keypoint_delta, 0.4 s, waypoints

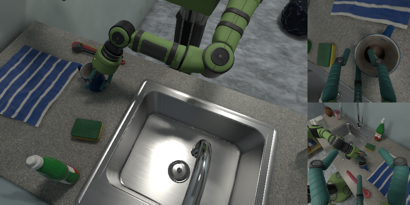R -255 326 516, 39 50 -77, -70 -39 -60, 102. L -213 594 391, -55 81 -21, -36 0 93, 51. Camera 1572, 1 89 46, 100 -1 0

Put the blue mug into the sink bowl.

R500500500503502502497498497 L499499500519501453484501546
